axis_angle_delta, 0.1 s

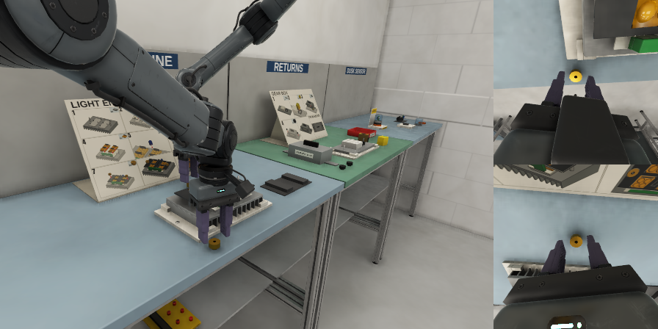R 382 -46 40, 0 0 -100, 26 -97 0, 42. L 85 118 39, 0 0 -100, -26 -97 0, 42. Base. Camera -316 488 381, 62 -72 -32, -74 -67 5

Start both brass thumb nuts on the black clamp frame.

right position: -0.1 0.0 -1.6; rotation: 0.23 -0.97 -0.04 0.1; gripper: 0.2
left position: -0.1 0.0 -1.5; rotation: -0.64 -0.40 -0.65 0.1; gripper: 0.2
base: 0.0 0.0 0.0
